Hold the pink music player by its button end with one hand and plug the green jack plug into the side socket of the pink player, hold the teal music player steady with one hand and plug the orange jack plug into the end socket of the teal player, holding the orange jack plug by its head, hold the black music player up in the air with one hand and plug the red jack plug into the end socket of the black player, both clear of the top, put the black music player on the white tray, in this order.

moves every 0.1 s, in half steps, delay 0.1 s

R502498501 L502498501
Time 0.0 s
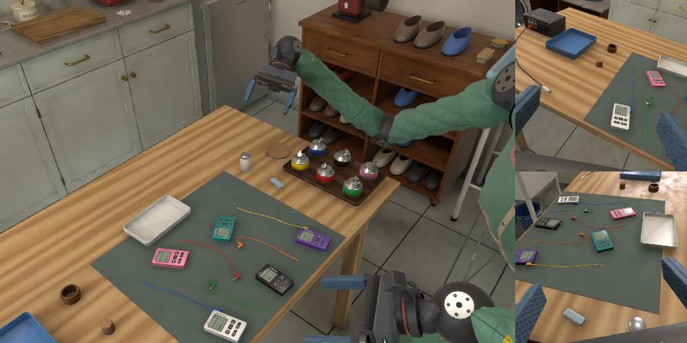C538 R498663537466544417406484530110e611721594 L518652359411536526531508595110e652624251

R502494501 L502494501
R502486501e495488497 L502484501e490500500
R502474501e497476497 L502472501e490486500
R502462501e497464497 L504462501e490476500
R502456501e495458497 L504454501e490472500
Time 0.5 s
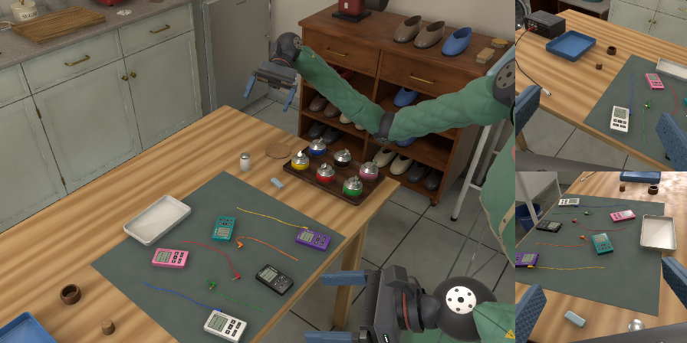C538 R498660537466544417406484530110e611719595 L518649359411536526531507595110e652621251

R502444501e492452500 L502444501e490468500
R503446503e492454500 L502448501e490470500
R503454503e493458497 L502452501e490472500
R502458501e495460497 L502456501e490472500
R502460501e497460497 L502460501e490474500
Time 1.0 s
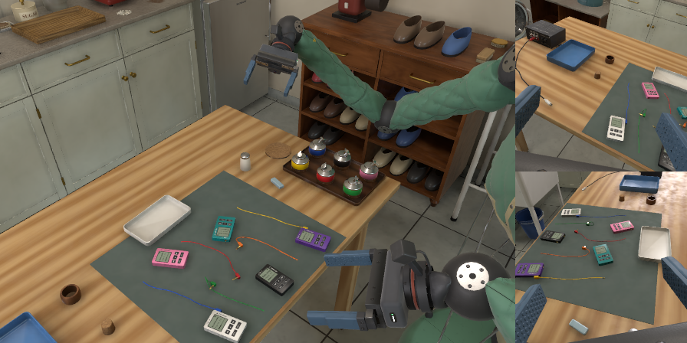C538 R498647537466544417406484530110e611707595 L518636359411537526531507595110e652610251

R502458501e497458497 L502456501e490472500
R502454501e495456497 L502452501e490470500
R502454501e493456497 L504454501e490470500
R502458501e495460497 L504458501e488472501
R502458501e495460497 L502458501e488474501
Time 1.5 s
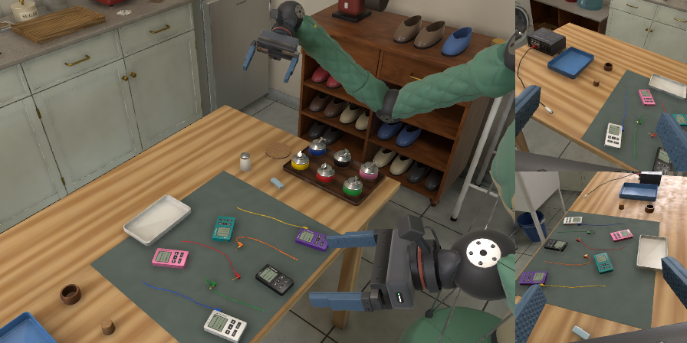C538 R498636537466544417406484530110e611696595 L518625359411536526531507595110e653599251

R502456501e495460497 L502456501e487474499
R502456501e495458497 L502454501e487474499
R503456503e495458497 L502456501e488472501
R503458503e495460497 L502458501e487472499
R502458501e495460495 L504458501e488474501
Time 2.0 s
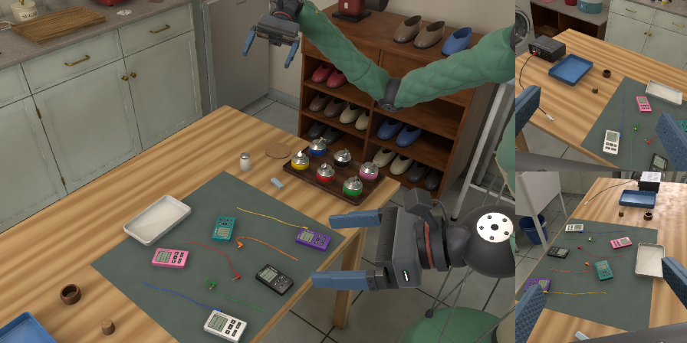C538 R498625537466544417406484530110e611685595 L518614359411537526531507595110e653588251

R502458501e495458495 L504456501e488474501
R502462501e499460496 L502460501e487472499
R502470501e501466496 L502470501e485476499
R502484501e499482494 L502484501e485492499
hold
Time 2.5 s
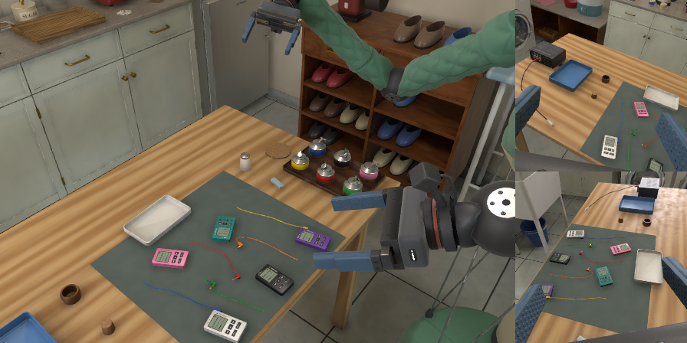C538 R498616537466544417406484530110e612674595 L518605358411536526531507595110e653577251

hold
hold
hold
hold
R502498501
R499500496500500498500
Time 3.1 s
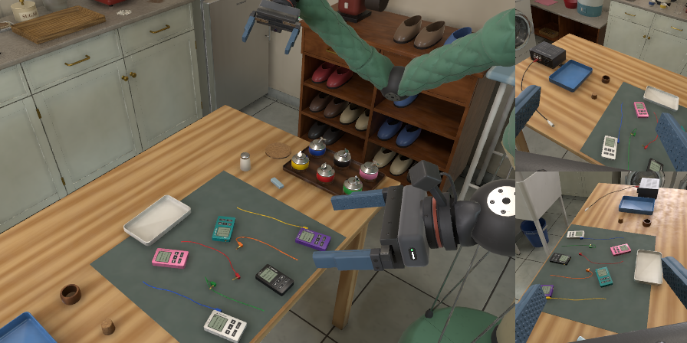C538 R498616537466544417406484530110e612674594 L518605358411537526531507595110e652576251

R492502483499500496500
R484504469501502494500
R477508456500502490500
R472514441501502487500e461488484
R467516430501502485500e455484484 L504496501
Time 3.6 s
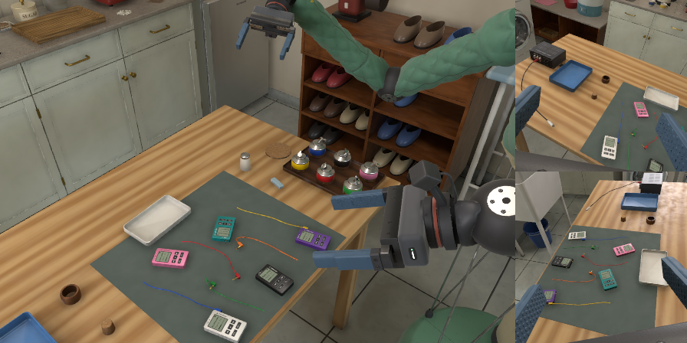C538 R494618529468546417405490531110e607673592 L518605358411537526531507595110e652576251

R466518418502504483500e448482479
R464520408504504481500e443480475
R461524394506506480500e435474470
R463530386508506480500e432472467
R466532383509508479500e432470467
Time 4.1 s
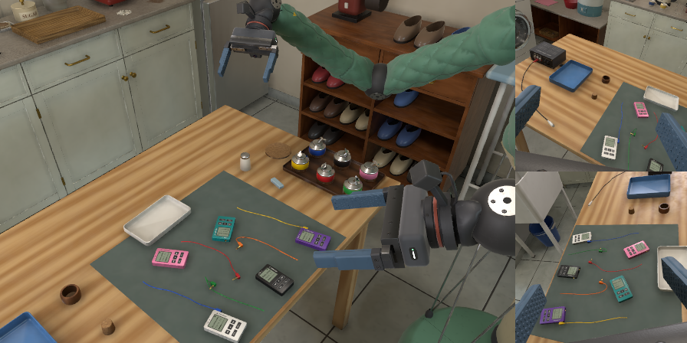C538 R483625504474554420406505534110e594668587 L518605358411537526531507595110e653576251

R469534378511510479500e428462464
R473536377514510480500e429460461
R478540382515510484500e431456461
R481544383517512486500e431452461
R484546389518514488500e433448460
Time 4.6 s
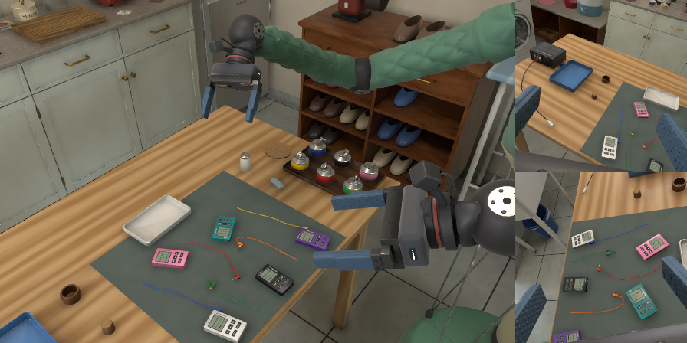C538 R475636471479567429411517543110e577658579 L518605358411537526531507595110e653576251

R487548402518514490500e437448461
R491550410519514491500e439446461
R492548424519514493500e444446462
R493546436518516496500e449446465 L503496503
R493546444518516498500e452448464
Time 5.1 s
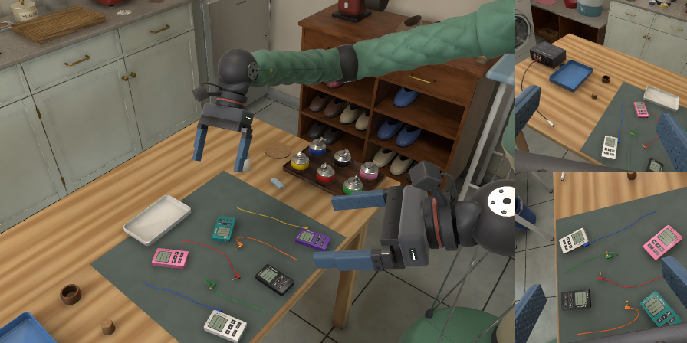C538 R471650446478580445419517557110e562644571 L518605358411537526531507595110e653576251

R494542458516514500500e459454467
R494536466515512501500e464454469
R494534477513510501500e471462472
R494528483511508502500e475468473
R495522489509508502500e480476478
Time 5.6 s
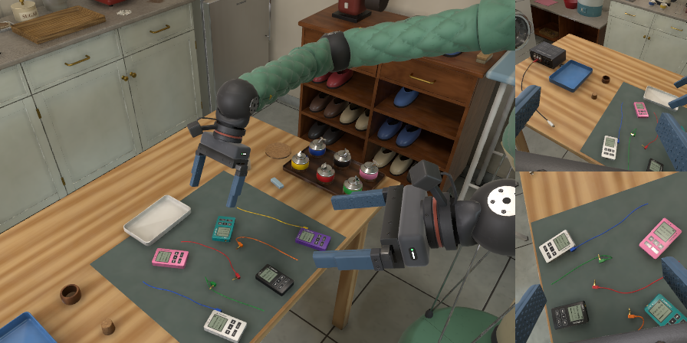C538 R468661436472587459427508568110e552631565 L518605358411536526531507595110e652577251

R496514493507506503500e483480481
R500510498505504503500e488488484
R502502500e493496487
R502498501e495502487
Re495502489
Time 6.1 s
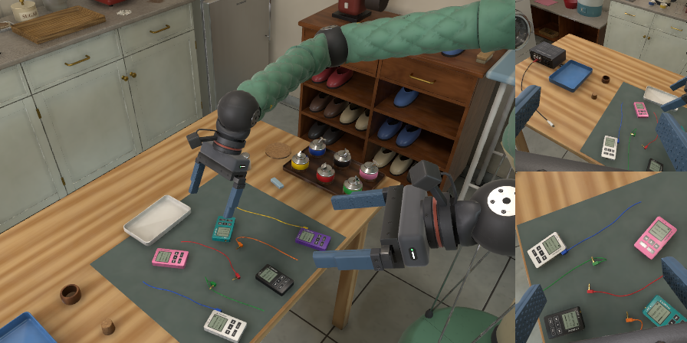C538 R467665434469588465429504571110e549626563 L518605358411536526531507595110e652577251

hold
hold
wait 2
R505494503
hold
hold
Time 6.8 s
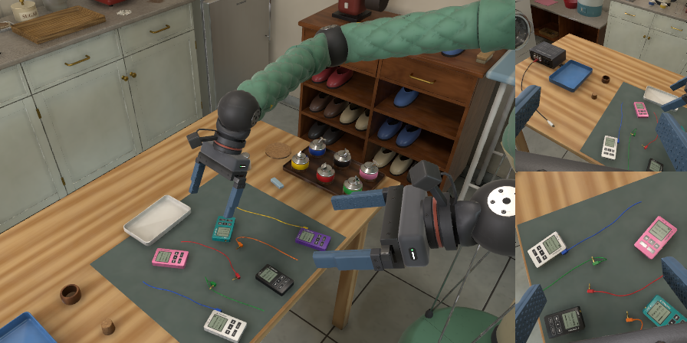C538 R467664435469588464429504571110e549626563 L518605358411536526531507595110e652577251

hold
R499514504500500500460 L496512509500500500460
R497536505502500500460 L485530516500500498460
R491564506505498497460 L469552526499498494460
R485584508507498496460 L459570534500498490476
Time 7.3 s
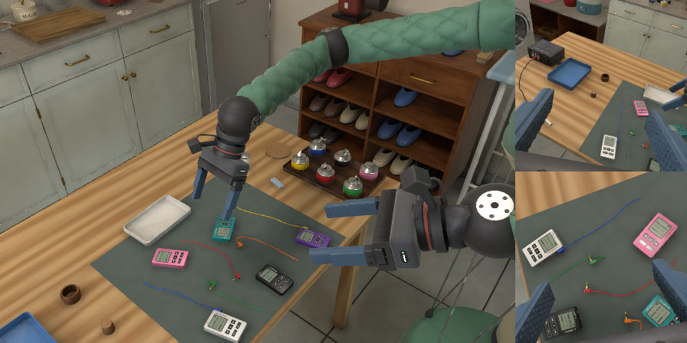C538 R467670435470589465429503571082e549628563 L515609360411537526531507595076e649581252

R484606512511496493460 L449588543498496482500
R487614513515494492500 L446594548496494476500
R488602511513496495500 L444598550497492470500
R492590508509498496500 L445600552496490466500
R496564509 L446598550496490464500
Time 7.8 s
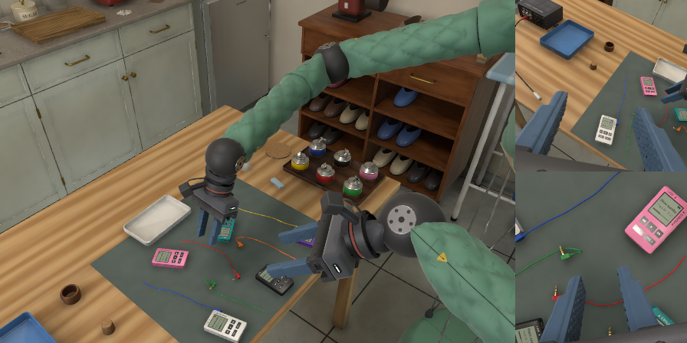C538 R462698437476594474427501568032e549636555 L500635372420556521527503596063e623613259

R499542506 L446602552495488462500
R503518503 L449602547495488462500
R502504501 L451602545494488465500
L454606542495490468500
R502496500 L457604537496492474500
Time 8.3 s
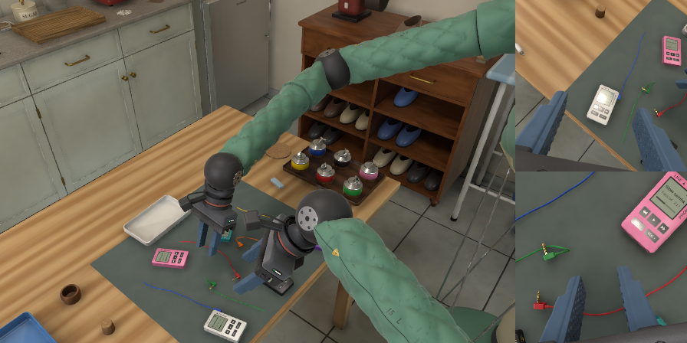C538 R462707438477594475427500568032e550640553 L486663385441580511518500598063e597635278

L466594531496494484500
L475582524498496492500
L485562516
L492542508
L497520507
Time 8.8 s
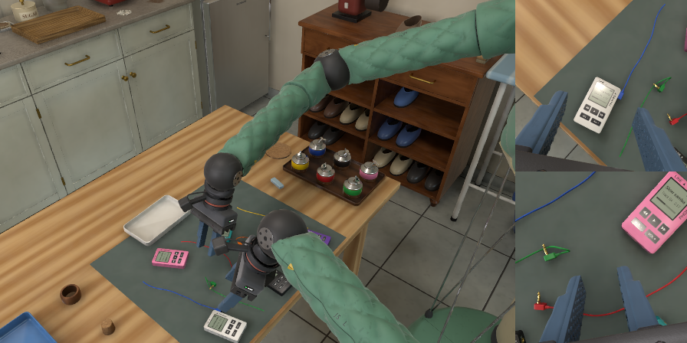C538 R462706438477594475427500568032e550640553 L478686391450587507514500599063e587647290

L501504504
hold
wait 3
L502494501
L505492503
hold
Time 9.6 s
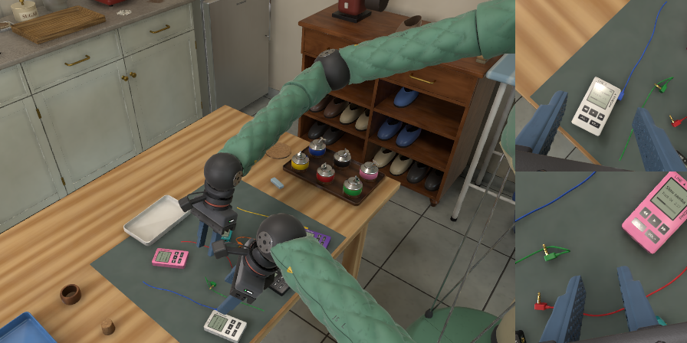C538 R462706438477594475427500568032e550640553 L477688391450586507514500599063e587648291

L502494501
hold
hold
R511506485500496500500
R521516466500490500500
R529526450500482502500
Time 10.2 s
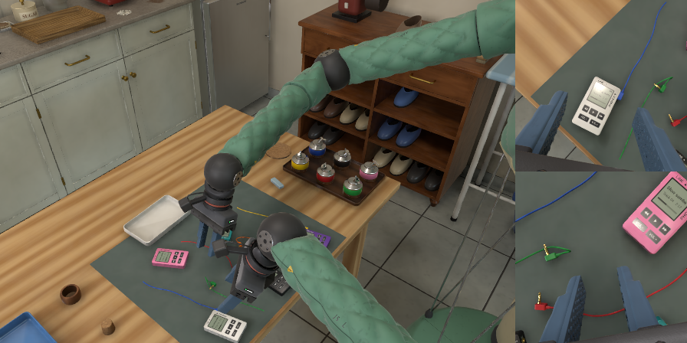C538 R462707437477594475426500567032e550640552 L478687391450586507514500599063e587648291

R534530443499476502500
R529530450498476500500
R520526471498484500500
R511516487498492500500
hold
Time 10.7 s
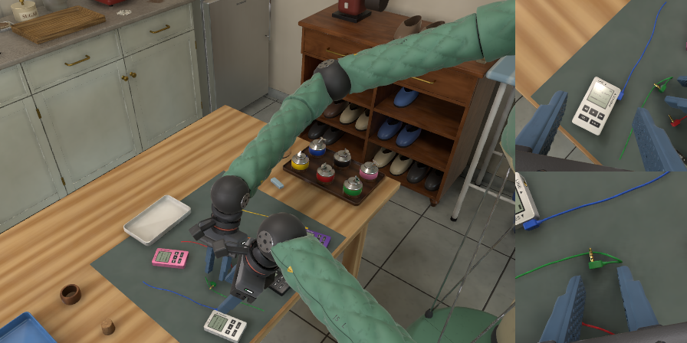C538 R468715424481594470415500553032e550644545 L478687391450586507514500599063e587648291

hold
hold
R503486503500502502500
R501480504
R501488504498504500500
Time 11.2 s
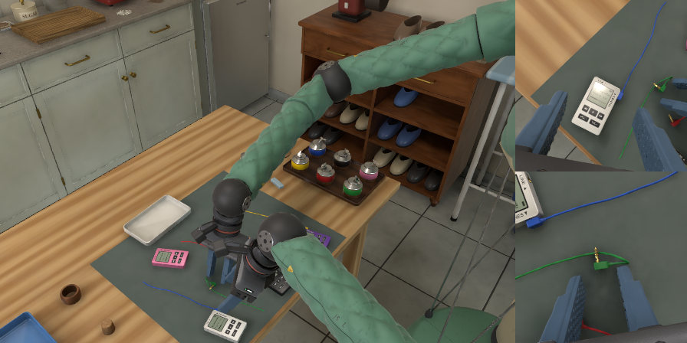C538 R469715424481594470415500553032e550645545 L478687391450586507514500599063e587648291

R502498501498504500500
R502502501
hold
hold
hold
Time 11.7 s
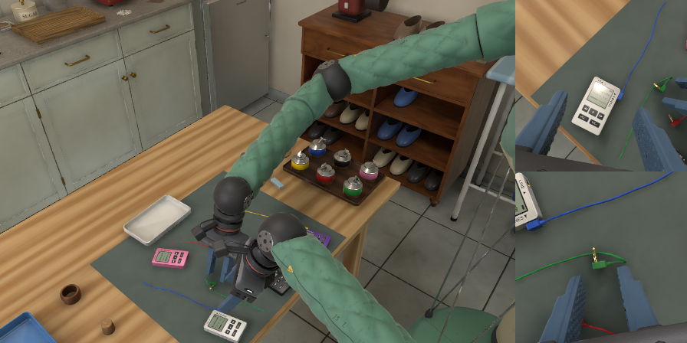C538 R469715424480593470416500555032e550645545 L478687391450586507514500599063e587648291

R502498501500500500489
R502502500500502500500
R501506498
R501508498502502500500
R500508498
R500506498
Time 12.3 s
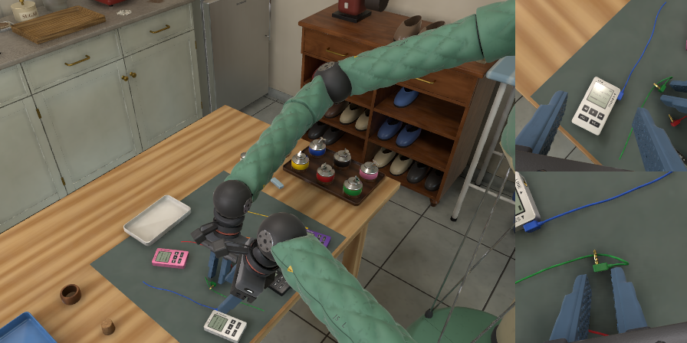C538 R469717423480594471417500556021e550645544 L478687391450586507514500599063e587648291

R500506500
R500504500
R500504500
R502502500
R502496501
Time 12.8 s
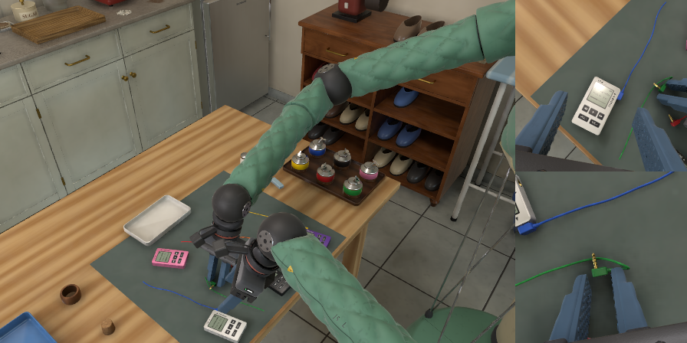C538 R468719423480594471417500556021e550646543 L478687391450586507514500599063e587648291

hold
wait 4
R502500501500500500479
R502502500
hold
hold
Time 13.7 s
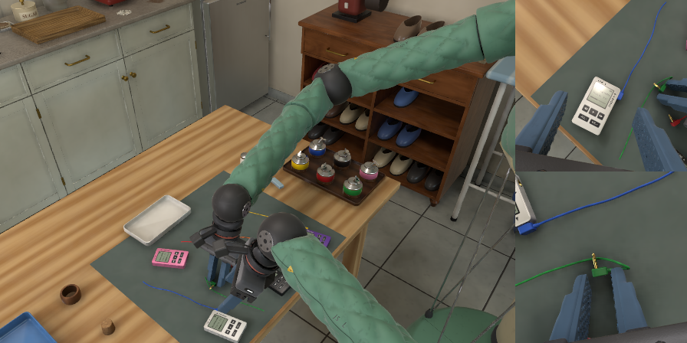C538 R468719423480594471417500556020e550646542 L478687391450586507514500599063e587648291

hold
R500502502
hold
hold
R500502502500502500500
hold
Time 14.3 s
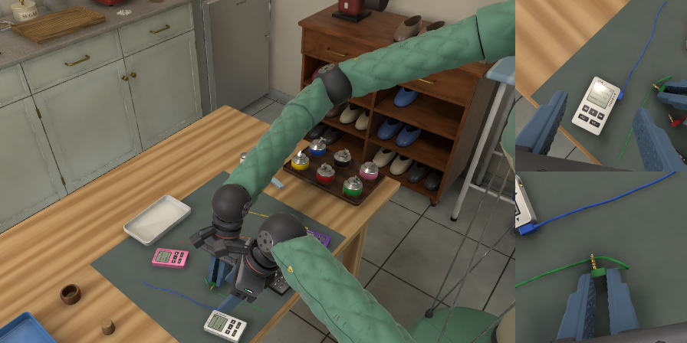C538 R468719423480594471417500556013e550646542 L478687391450586507514500599063e587648291

hold
R502502501
hold
R502500501
R501488504
R496474509500498500500
R485458522500496500500
R472450539500494498500 L501496504
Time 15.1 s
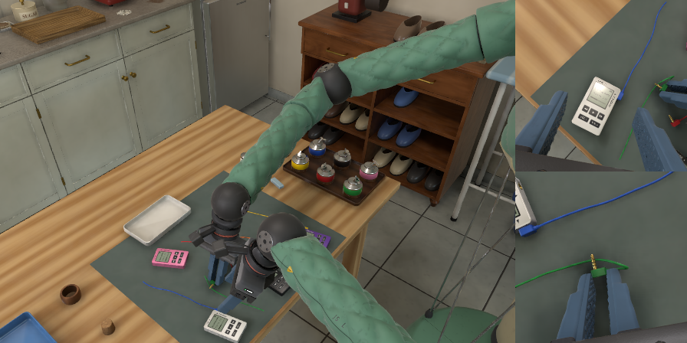C538 R467717423481594471417500556013e550645543 L477687391450586507514500599063e587648291

R457452562499486494500 L494502516
R444462577498476490500 L483510533
R432472588497470488500 L466516555
R429480591497468486500 L454518577
R431486588495468487500 L444518591
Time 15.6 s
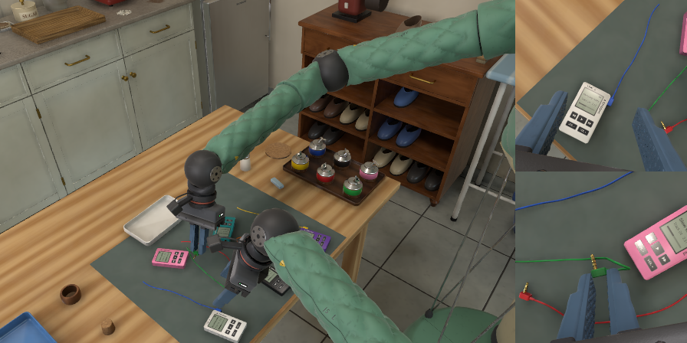C538 R455707440491594468409506542013e548638548 L473689398450586507514500599063e582651297

R433488584495468489500 L436516604
R445494571496472493500 L435516608
R457496553497480495500 L436522604
R469496536497488497500 L441538596
R480496519 L449550586
